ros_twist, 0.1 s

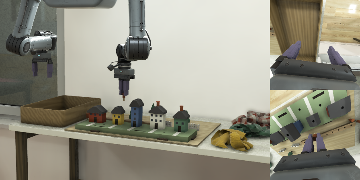R 238 -105 184, 0 1 -100, 23 97 1, 15. L 300 420 239, -1 0 -100, 11 99 0, 94. Base. Camera -1725 -988 517, 91 38 -15, 39 -92 1

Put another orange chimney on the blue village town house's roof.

right_twist: {linear: {x: -0.090, y: -0.185, z: 0.102}, angular: {x: -0.01, y: 0.07, z: -0.26}}
right_gripper: {position: 0.000}
left_twist: {linear: {x: 0.000, y: 0.000, z: 0.000}, angular: {x: 0.00, y: 0.00, z: 0.00}}
left_gripper: {position: 0.094}
cmd_vel: {linear: {x: 0.000, y: 0.000}, angular: {z: 0.00}}
